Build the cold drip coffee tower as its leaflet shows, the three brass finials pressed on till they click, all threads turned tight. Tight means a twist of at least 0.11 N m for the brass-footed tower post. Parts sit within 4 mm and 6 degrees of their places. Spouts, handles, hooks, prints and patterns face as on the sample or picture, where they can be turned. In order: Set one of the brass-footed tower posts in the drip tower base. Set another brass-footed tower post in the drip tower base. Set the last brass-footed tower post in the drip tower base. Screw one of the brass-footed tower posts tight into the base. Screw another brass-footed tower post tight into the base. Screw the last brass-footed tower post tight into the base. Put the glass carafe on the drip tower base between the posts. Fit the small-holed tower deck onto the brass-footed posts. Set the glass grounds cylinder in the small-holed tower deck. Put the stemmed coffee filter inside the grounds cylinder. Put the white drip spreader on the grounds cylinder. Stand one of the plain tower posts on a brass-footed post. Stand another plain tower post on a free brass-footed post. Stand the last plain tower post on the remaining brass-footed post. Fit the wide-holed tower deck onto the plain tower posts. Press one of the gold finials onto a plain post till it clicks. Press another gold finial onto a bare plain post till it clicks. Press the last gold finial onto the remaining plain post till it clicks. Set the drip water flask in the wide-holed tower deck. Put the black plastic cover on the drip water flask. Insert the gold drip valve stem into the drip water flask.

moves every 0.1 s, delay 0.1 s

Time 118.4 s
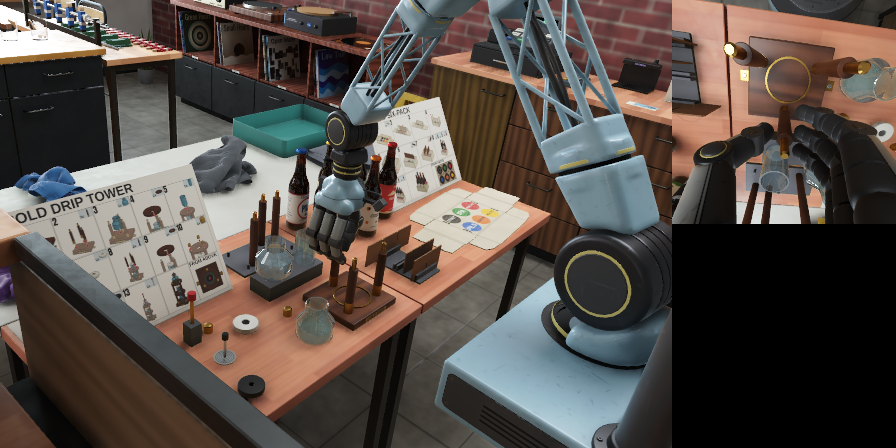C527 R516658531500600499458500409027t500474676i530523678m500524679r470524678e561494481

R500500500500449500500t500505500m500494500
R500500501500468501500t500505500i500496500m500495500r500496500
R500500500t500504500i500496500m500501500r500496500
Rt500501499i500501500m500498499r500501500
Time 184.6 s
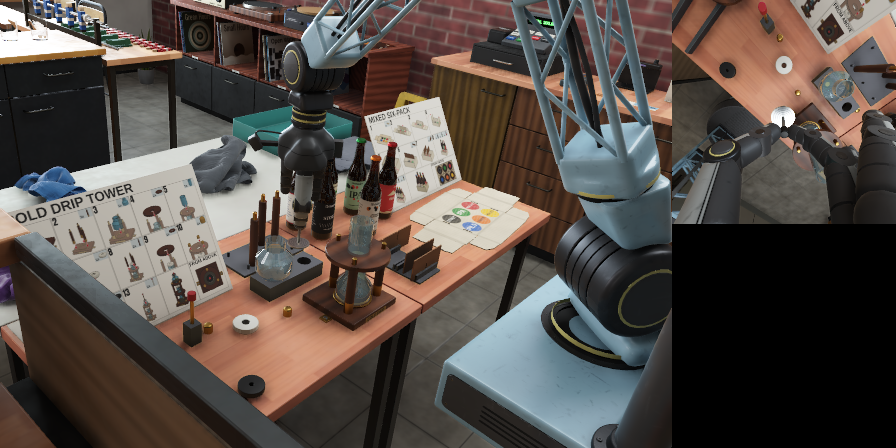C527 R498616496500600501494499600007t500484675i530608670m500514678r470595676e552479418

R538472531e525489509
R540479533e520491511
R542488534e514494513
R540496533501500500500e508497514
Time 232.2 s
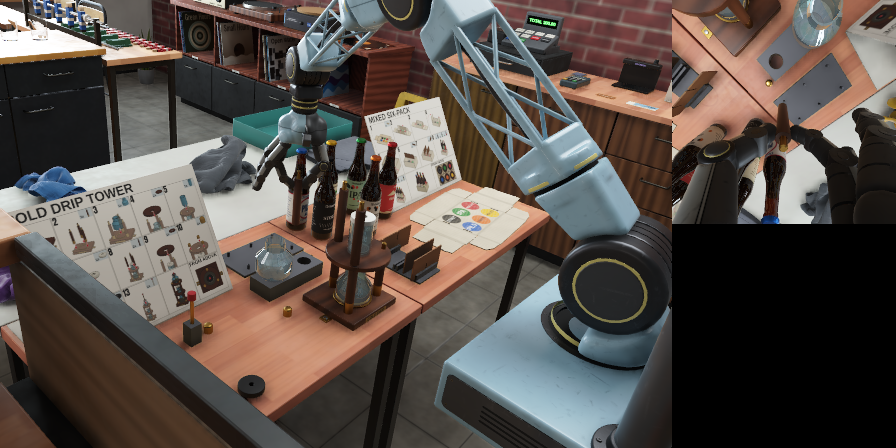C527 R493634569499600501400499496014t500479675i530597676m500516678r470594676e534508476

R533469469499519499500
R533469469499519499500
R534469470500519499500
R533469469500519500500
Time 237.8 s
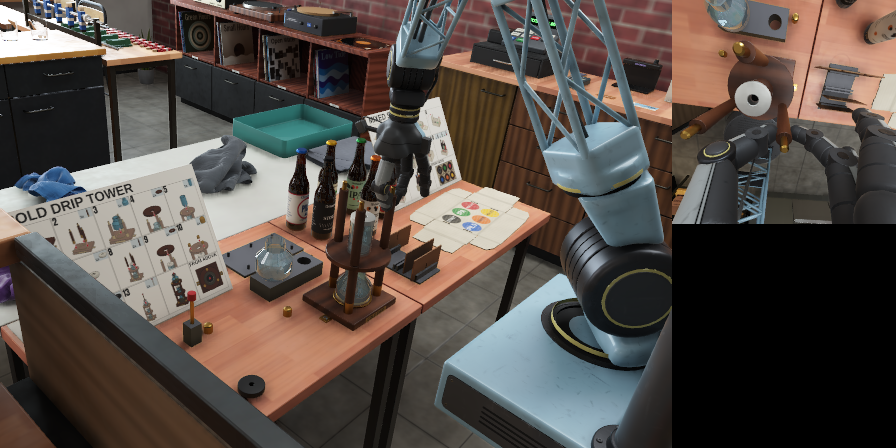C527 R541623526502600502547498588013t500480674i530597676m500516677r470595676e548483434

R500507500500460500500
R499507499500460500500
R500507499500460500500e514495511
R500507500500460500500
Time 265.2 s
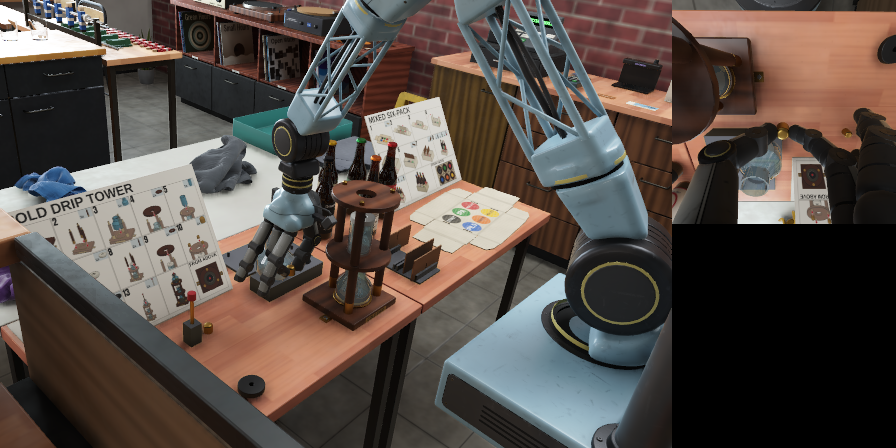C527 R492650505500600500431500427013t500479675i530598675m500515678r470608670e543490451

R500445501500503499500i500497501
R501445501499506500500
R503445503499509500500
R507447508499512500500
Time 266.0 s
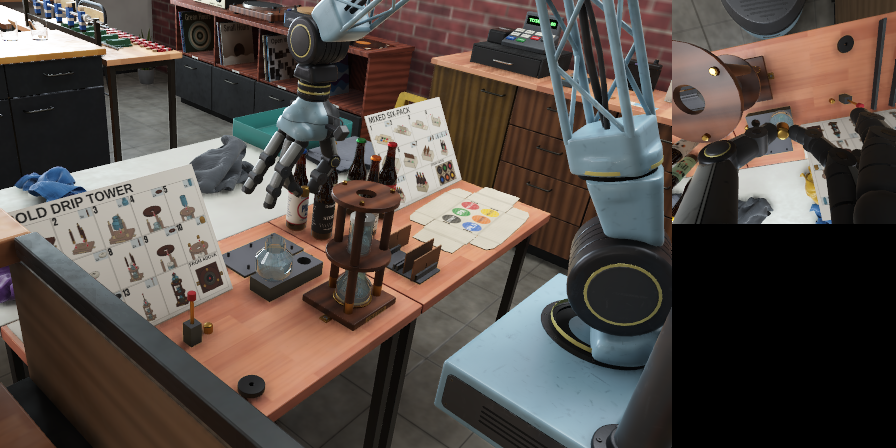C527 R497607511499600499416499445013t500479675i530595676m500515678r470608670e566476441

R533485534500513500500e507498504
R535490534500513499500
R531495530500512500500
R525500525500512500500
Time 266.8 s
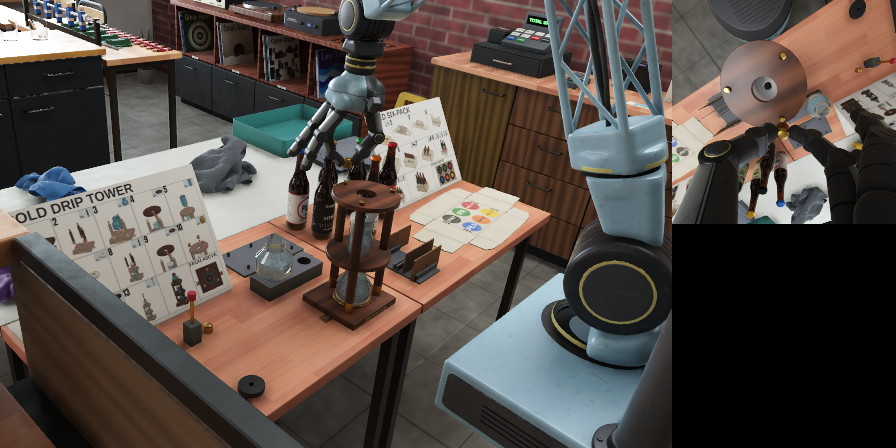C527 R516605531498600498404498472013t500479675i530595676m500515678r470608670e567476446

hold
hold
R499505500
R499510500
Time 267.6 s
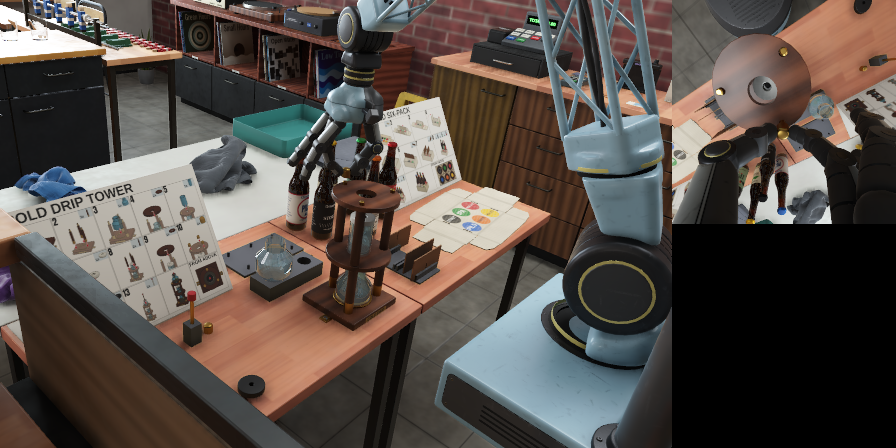C527 R516610531498600499404498472013t500479675i530595676m500515678r470608670e565478447

R499506500
R500505500
R500503500
hold
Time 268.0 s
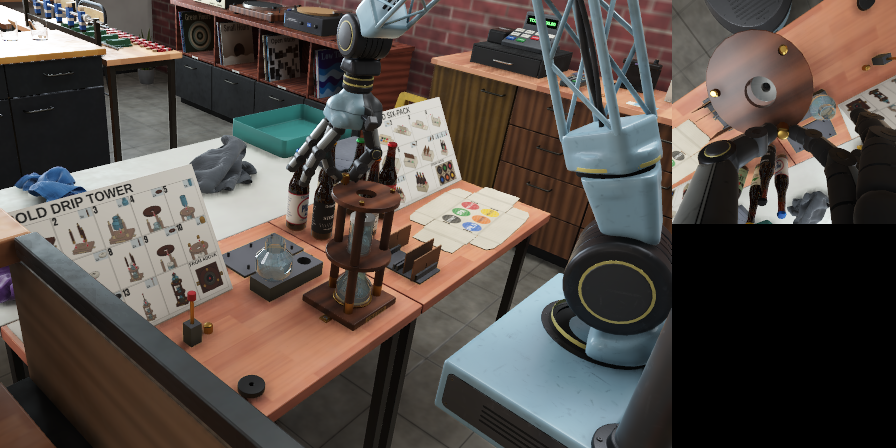C527 R515612531498600499404498472013t500479675i530595676m500515678r470608670e564478448

hold
hold
R500501500t500509496m500485494
R500502500t500499500m500499500
Rm500501500
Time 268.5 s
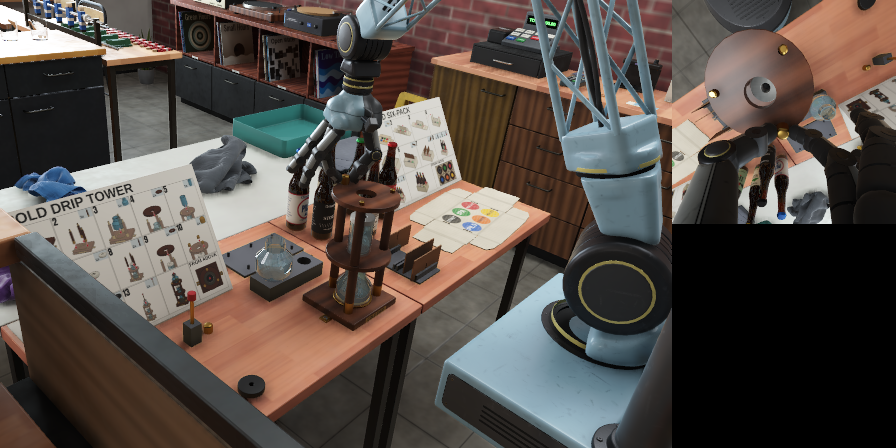C527 R515613531498600499404498472014t500478675i530595676m500516678r470608670e564478448

R500499500
R501495500t500499500
R500491500m500500499
R500490500t500498500m500502500
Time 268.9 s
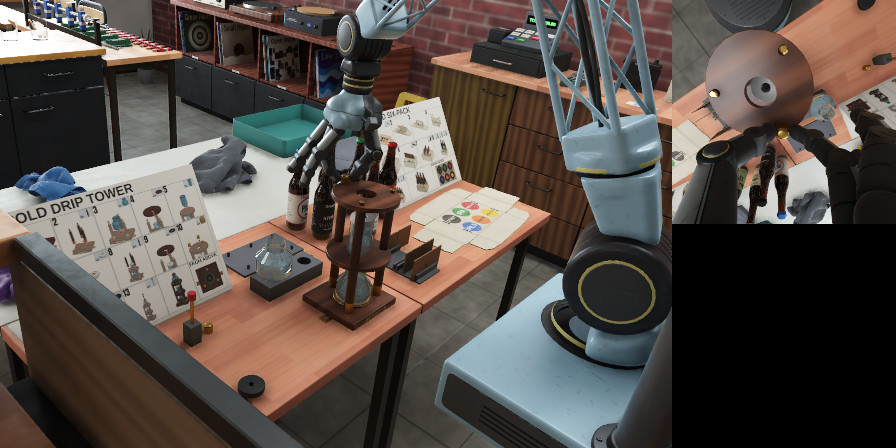C527 R516611531498600499404498472018t500477676i530595676m500518678r470608670e565478448

R499491500t500498500m500502500
R499495500m500501500
Rt500499500i500514492m500503500r500508494
R500500500t500501500i500517491r500511492
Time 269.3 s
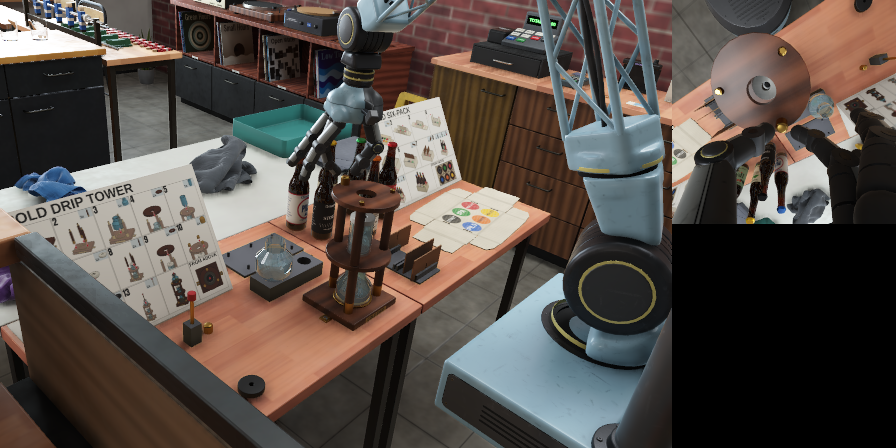C527 R515609531498600499404498472022t500475676i530602673m500520678r470610669e565477447

Ri500517490r500508494
R500499500i500519486m500498500r500513489
Rt500504500m500495500
R500498500t500504500r500508493
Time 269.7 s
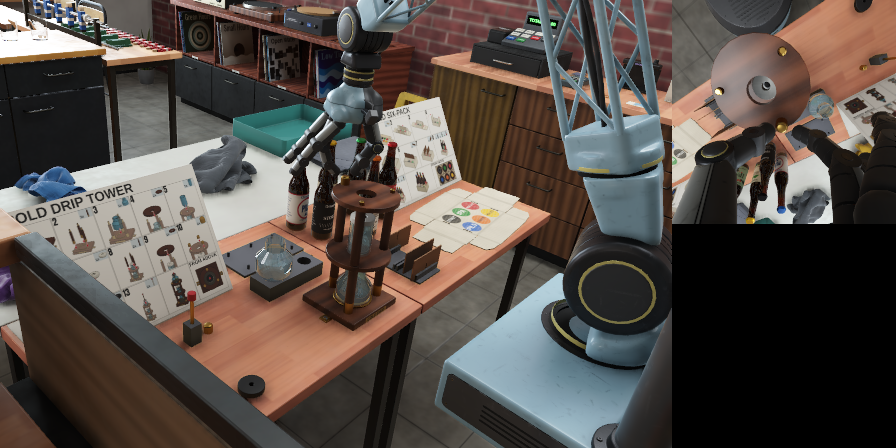C527 R515609531498600499404498472020t500477676i530621660m500519678r470620661e566477447

Rt500504500m500495500
Rt500504500m500495500
Rt500504500m500495500
Rt500504500m500495500
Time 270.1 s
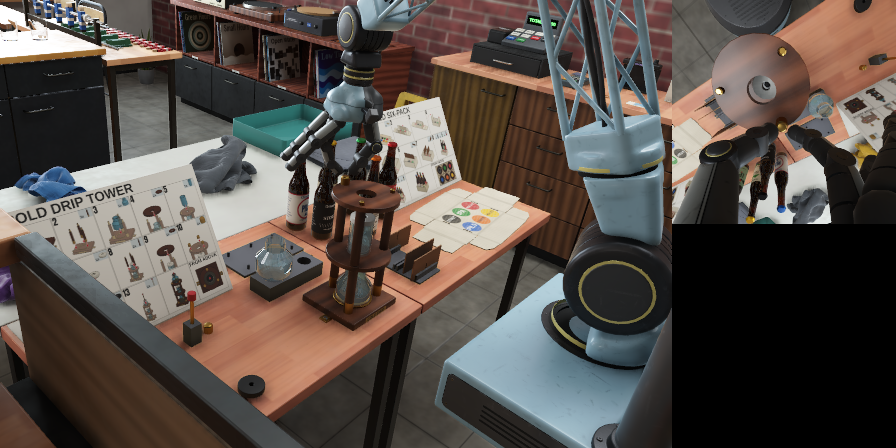C527 R515608531498600499404498472009t500481676i530624657m500514678r470622660e566477447

Rt500504500m500495500
R500501500t500504500m500495500
Rt500504500m500496500
R500502500t500504501
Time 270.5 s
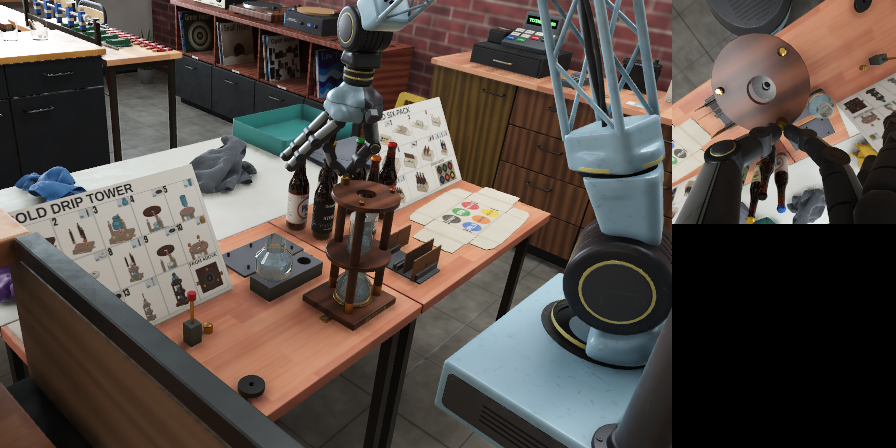C527 R515609531498600499404498472000t500486676i530624657m500508678r470622660e565477447

R500504500t500504501
R500507500t500502500
R500509500t500505498i500498502m500490496r500502498
R500513500i500496503r500500499
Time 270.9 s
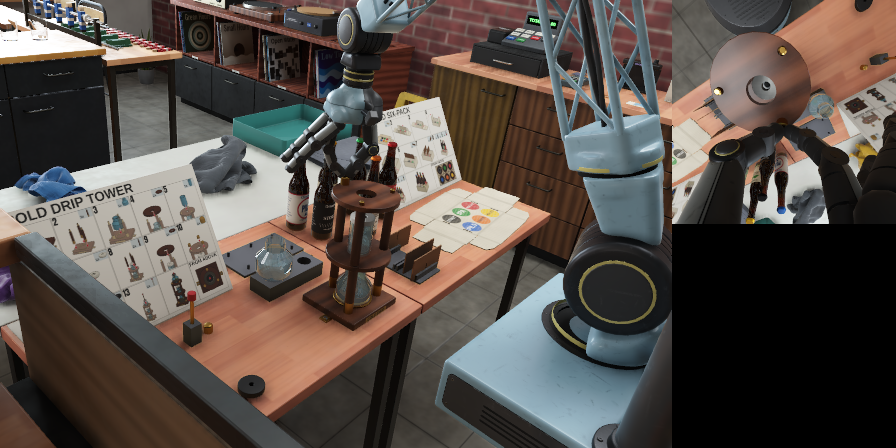C527 R515610531498600500404498472000t500488676i530624658m500509679r470621660e565477447

R500516500i500495504r500499500
R500518500i500496504
hold
R500516499t500504499i500496503m500487495r500504497
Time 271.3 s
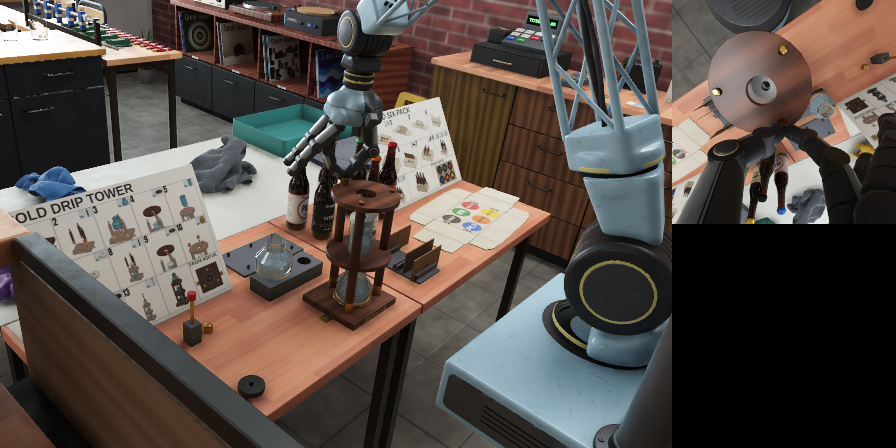C527 R515610531498600500404498472000t500489674i530620661m500510679r470616665e565478448

Ri500499501r500504497
hold
R500514500i500499501m500487496
R500506500t500499500i500499500m500493497r500502498
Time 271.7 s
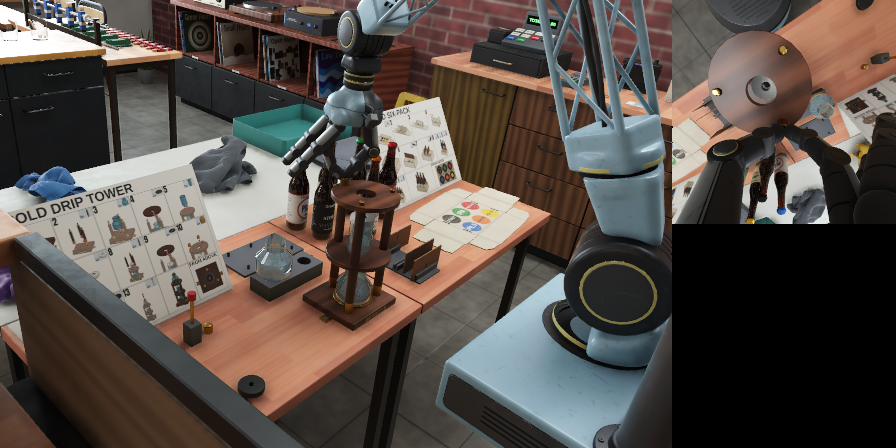C527 R515610531498600500404498472000t500489674i530619662m500510678r470619662e565478448

R500496500t500492501i500503497m500504499r500504497
R498490502499502500500t500487502i500507494m500512500r500505496
R497487506499504500500t500487501i500507494m500514500
R494491517499509499500t500492501r500503497e486506507
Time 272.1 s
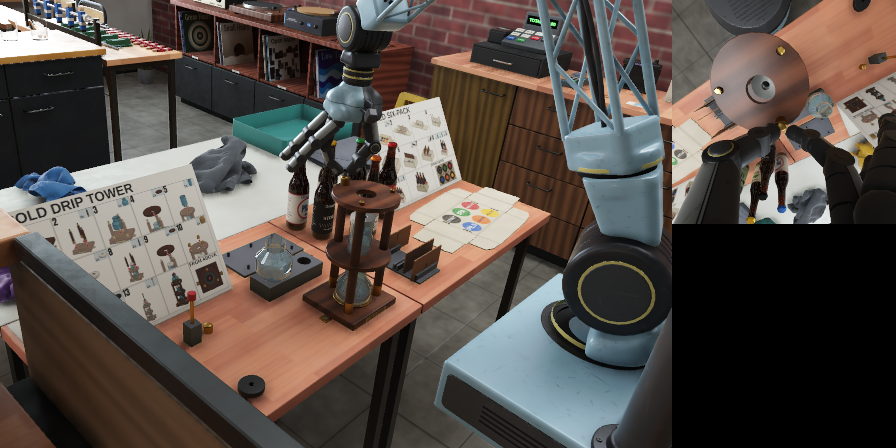C527 R515607532498600499403498474017t500479676i530623658m500519678r470623659e566477447

R489500528498513499500m500504500e476513516
R486513532498515499500e470520524
R487525532498515499500t500498500m500502500r500504497e469524528
R489537530498515500500t500495500m500504500e468527531
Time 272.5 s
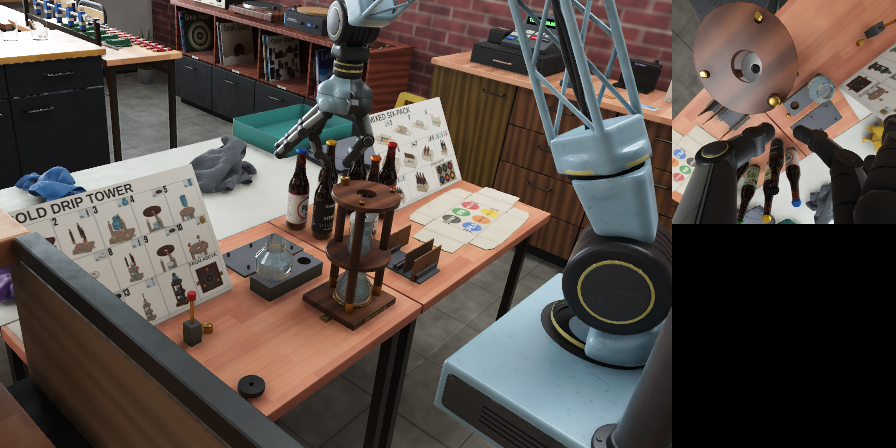C527 R509613545500600496400500497025t500475676i530625657m500523678r470623658e554485456

R489545529498515500500r500502498
R490550527498516500500t500497500
R490552524499516501500
R491553520499515501500
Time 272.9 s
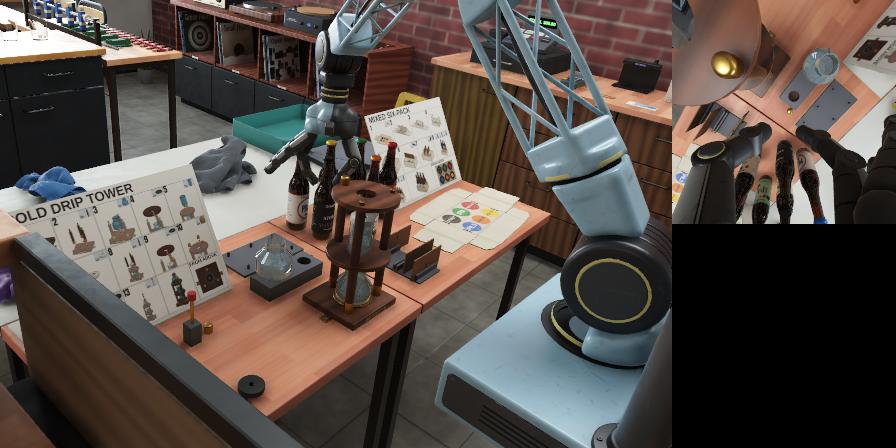C527 R505630554499600493401501516032t500471676i530625657m500526678r470625657e541498469

R493554518499515501500e477535527
R494555516499515501500
R496556513499515501500
R497554509499515501500
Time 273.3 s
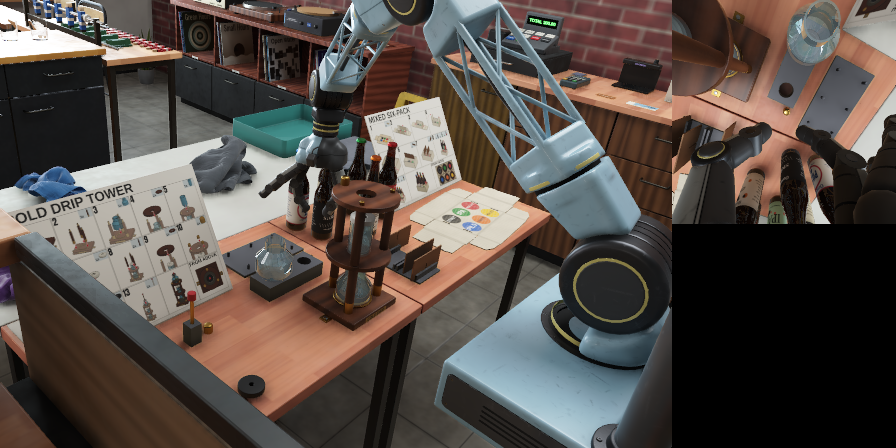C527 R502653561498600491407501537032t500471676i530625657m500526678r470625657e532513480

R499550506499516501500
R499540503499516502500e490524514
R500528501499514502500e493517509
R500514500500509501500
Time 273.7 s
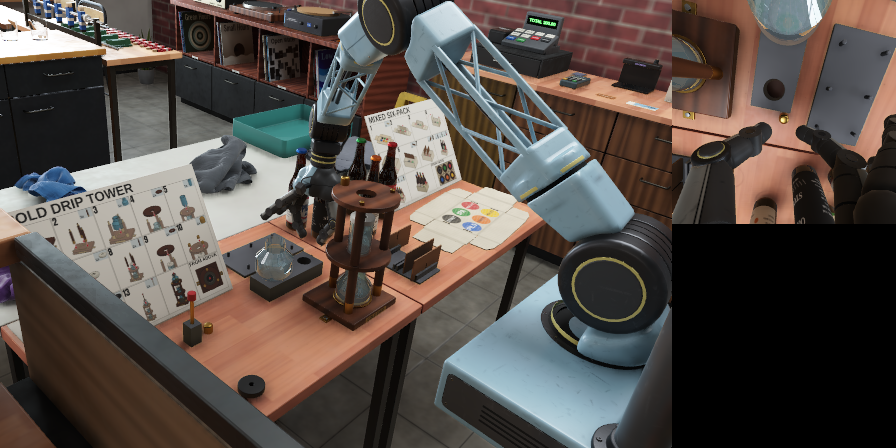C527 R501670563494599489418501557032t500471676i530625657m500526678r470625657e527524487

R500504500
hold
hold
R500507500
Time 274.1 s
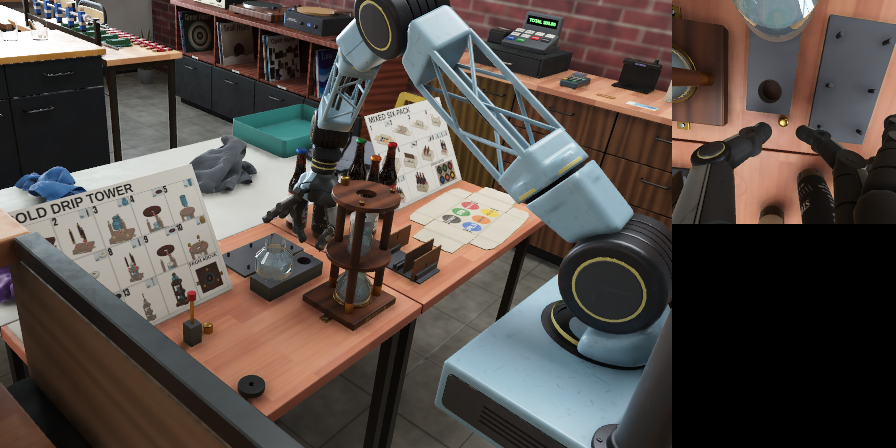C527 R501671563493599490419501559032t500471676i530625657m500526678r470625657e527524487

R500514500
R500520500499499500500
R500521500
R500520500
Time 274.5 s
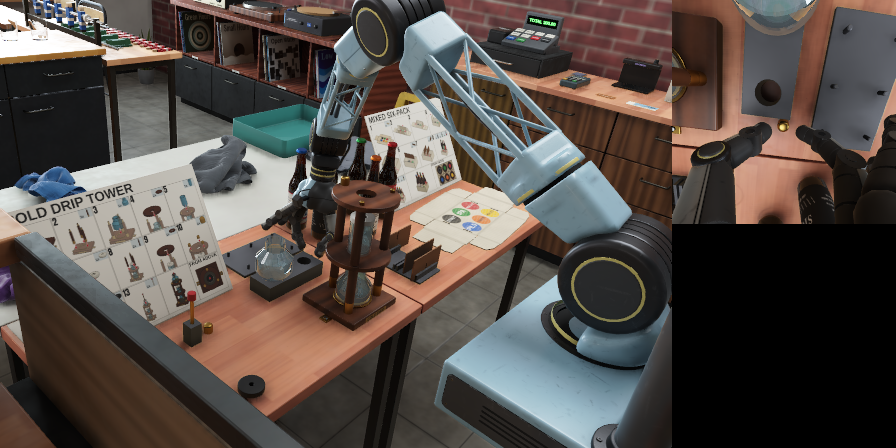C527 R501678563494599489419501559032t500471676i530625657m500526678r470625657e526529490

R501517500
R500509500
hold
R500501499
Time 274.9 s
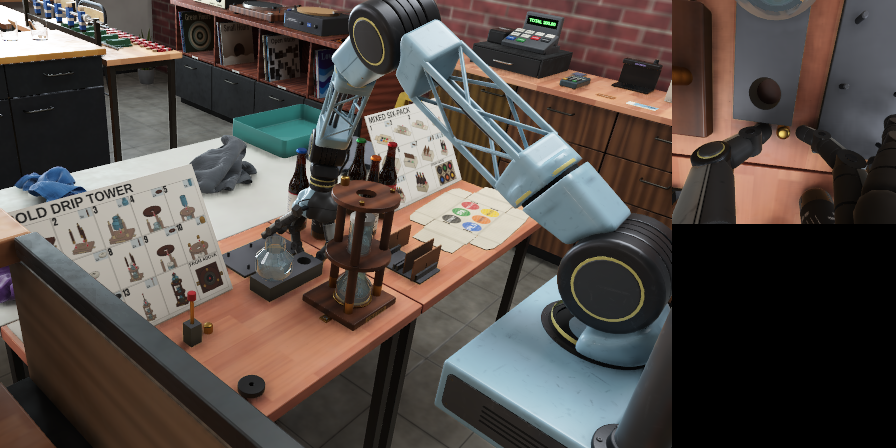C527 R501682563494599489419501559032t500471676i530625657m500526678r470625657e526531492

Rt500504500m500497500
Rt500505500m500495500
Rt500505500
Rt500505500m500495500
Rt500505500m500495500
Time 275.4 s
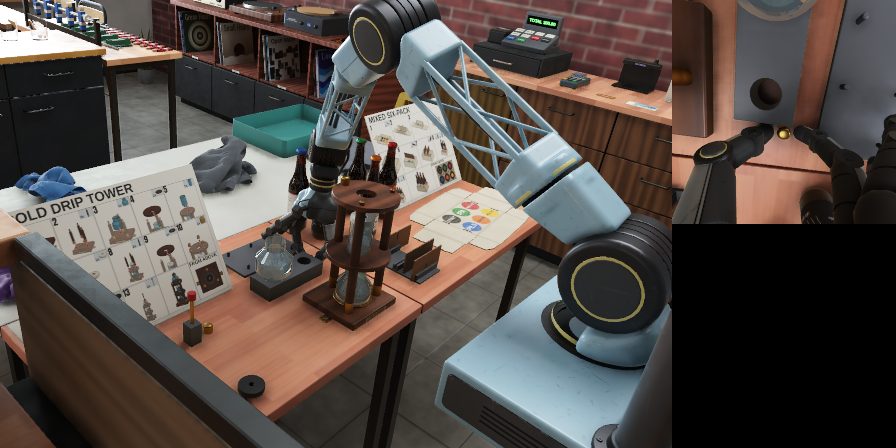C527 R501682562494599489419502559023t500475676i530625657m500521678r470625657e526531491

Rt500505500
Rt500505500m500495500
Rt500505500m500495500
Rt500504498i500499501m500495498
Rt500511495i500494505m500484493r500494505
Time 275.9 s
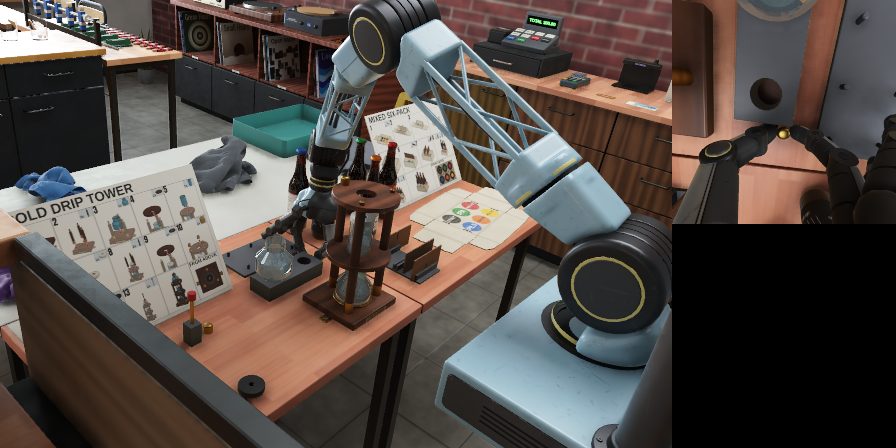C527 R501682562494599489419502559016t500479677i530625657m500518679r470625657e526531491

Rt500517492i500493506m500475487r500493506
Rt500519492i500492506m500473487r500493506
R500499500i500492506m500473487r500492506
R500495500i500492506r500492506
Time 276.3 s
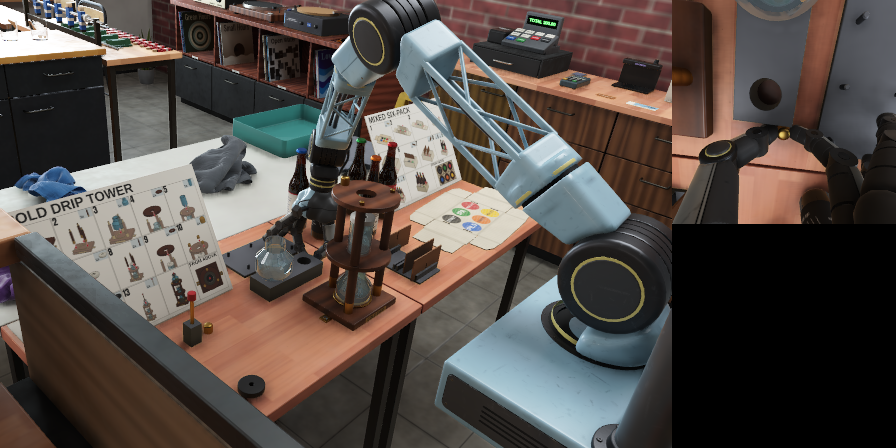C527 R501683562494599489419502559013t500481675i530617663m500516677r470618663e526531491

R500489500i500492505r500492506
R500482500i500492505r500492505
R500483500i500492505r500492505
Ri500492505r500493504
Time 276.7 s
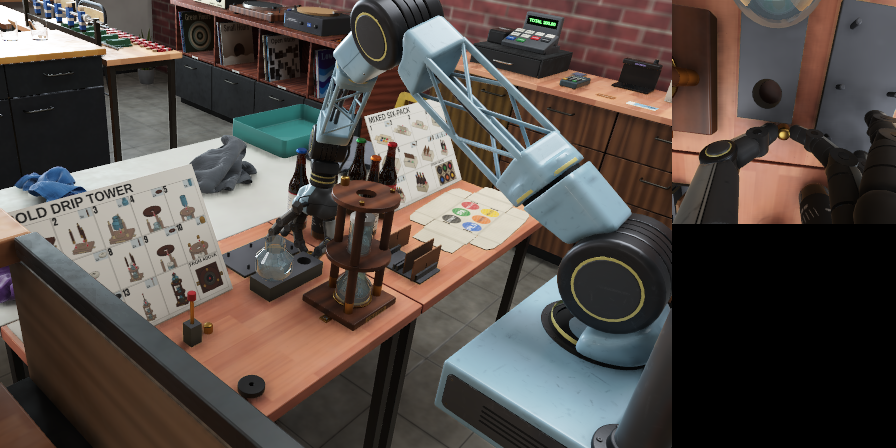C527 R501677562493599489419501559013t500481675i530606670m500516677r470606671e527528490

Ri500492505r500493504
R500500501i500492504
hold
Rr500497501
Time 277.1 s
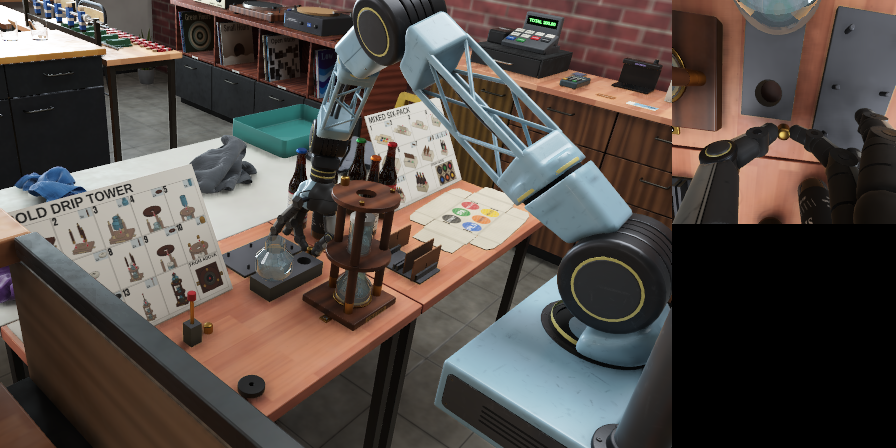C527 R501676563494599489419501558013t500481675i530598675m500516677r470600674e527527490

R500499500500501500500i500498501
R500491500500504500500
R500480500500507500500r500497501e500488489
R500466500501511501500e502480483
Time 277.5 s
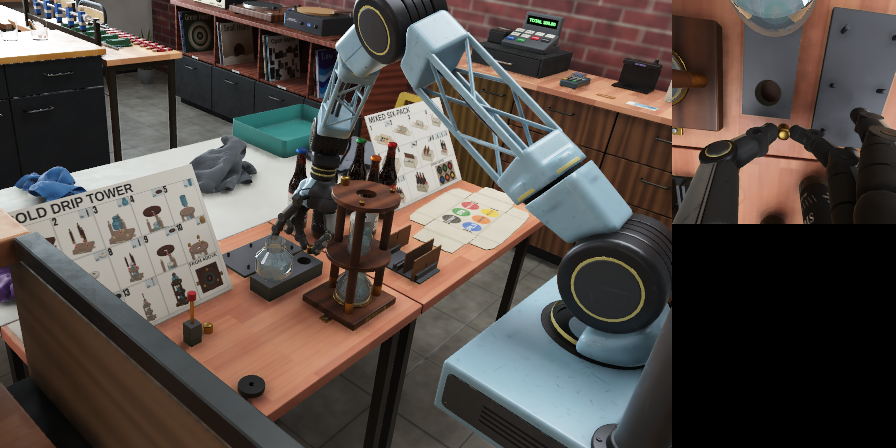C527 R501673563493599489422501563013t500481675i530595676m500516677r470597675e527525488

R500456499501513500500
R501449499500514500500
R500446500500514500500
R500445500499514500500e507474477
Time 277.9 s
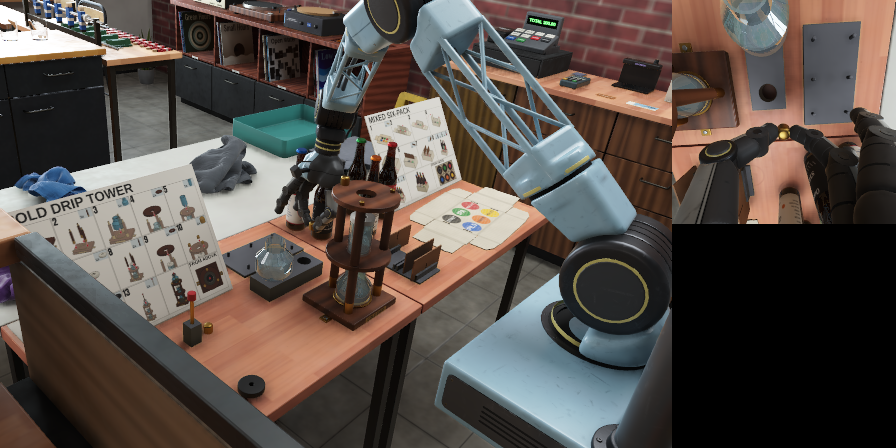C527 R501653563490599492436500577013t500481675i530595676m500516677r470595676e530514479

R501444498500514500500e507475476
R501445496500513500500e509475474
R503445493500513500500e511474473
R505446487499514500500
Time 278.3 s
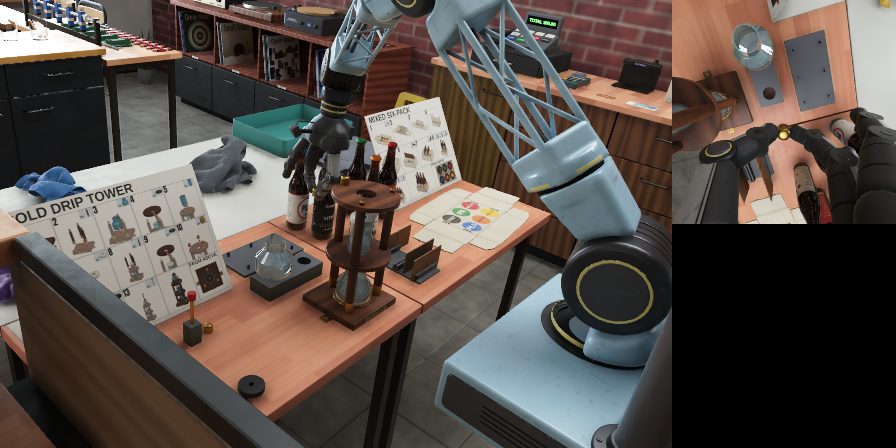C527 R502630561489599495452499588013t500481675i530595676m500516677r470595676e535503468

R507449481499514500500
R510453474500514499500
R513459467500514499500
R515467459500514499500e523471457
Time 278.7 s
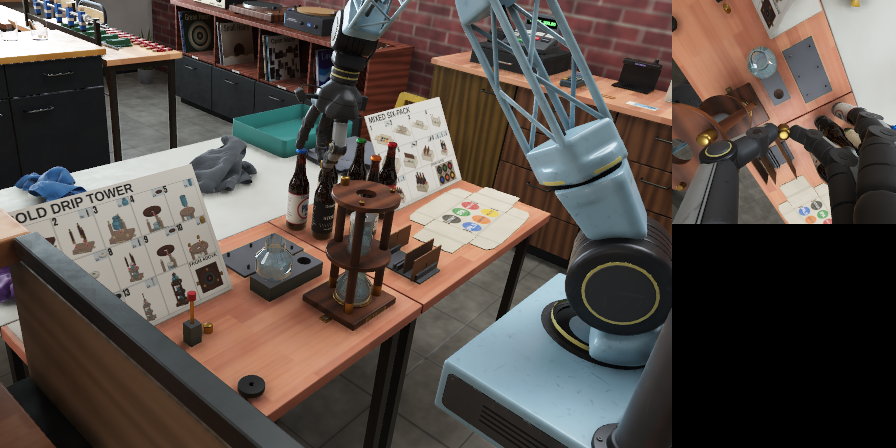C527 R507609549488599498474499596013t500481675i530595676m500516677r470595676e543490454

R517475454500513500500e527472456
R519484451499513500500e531473458
R519491449499514499500e535475461
R519495451499513499500e537478464
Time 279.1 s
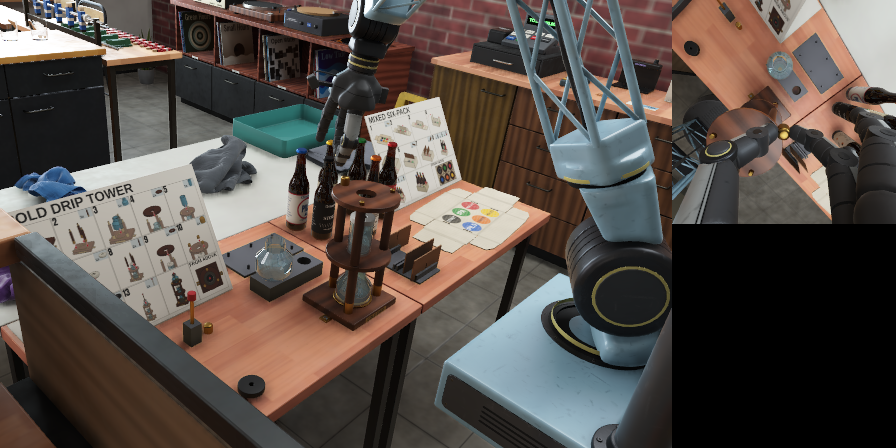C527 R514603532487599500491499600013t500481675i530595676m500516677r470595676e557478437

R518497453500512499500e539480468
R517499456500512499500
R515502458499512499500
R512505465499512500500
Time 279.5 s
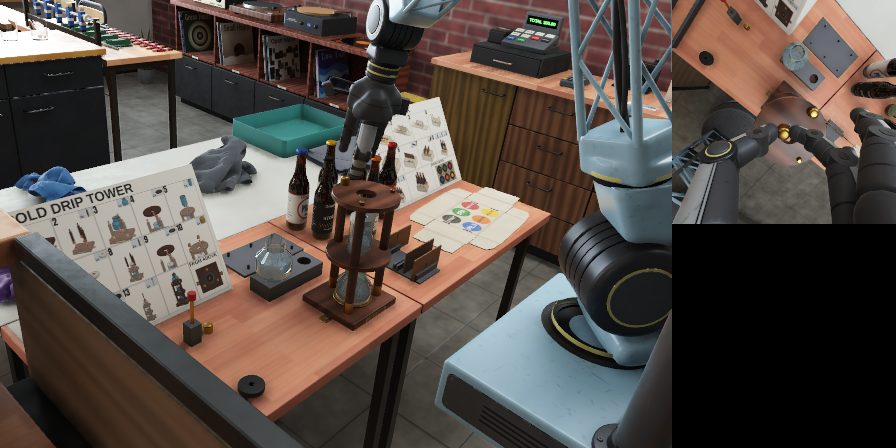C527 R522602514488599503509499600013t500481675i530595676m500516677r470595676e575471426

R509508475500513500500
R506508485500511499500
hold
hold
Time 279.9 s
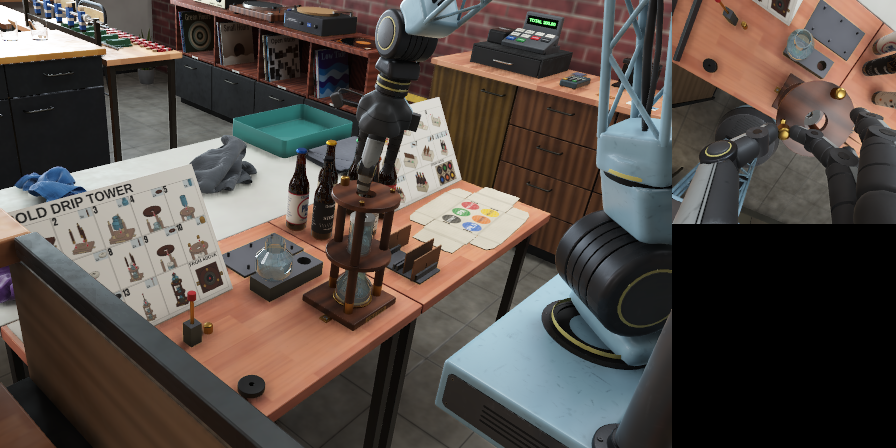C527 R524605507489599504523498597013t500481675i530595676m500516677r470595676e582469424

R500500501
hold
R499503500
R499507501
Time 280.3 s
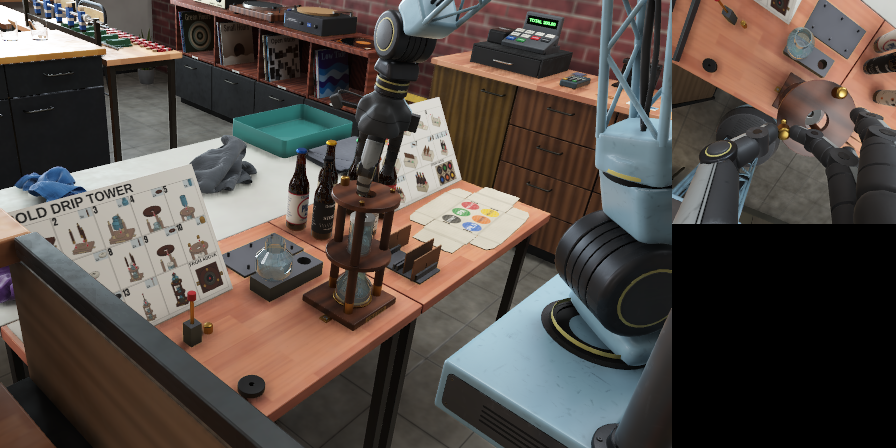C527 R524605507489599504523498597013t500481675i530595676m500516677r470595676e581469424

R499510501
R499511501
R500510501
R500508500
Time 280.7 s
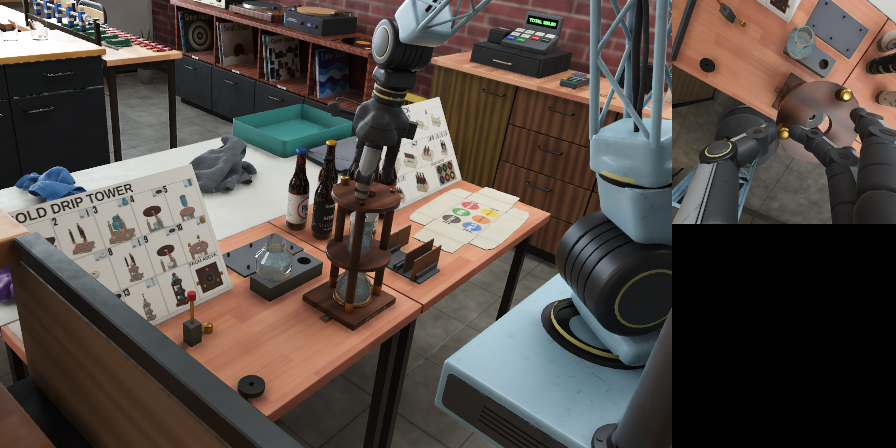C527 R524610507489599504523499597013t500481675i530595676m500516677r470595676e576470424

R500506500
R500506500
R500505500
hold
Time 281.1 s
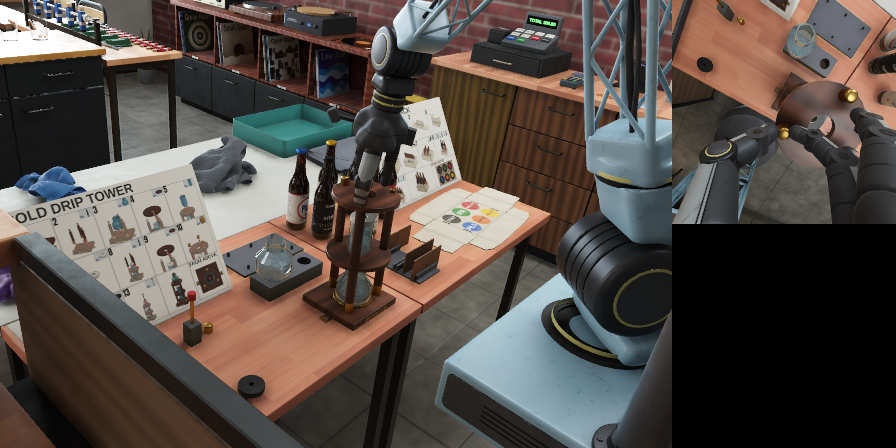C527 R524612507489599504523498597013t500481675i530595676m500516677r470595676e574471425

hold
hold
R500501500t500509497m500485494
R500502500t500501500m500499500
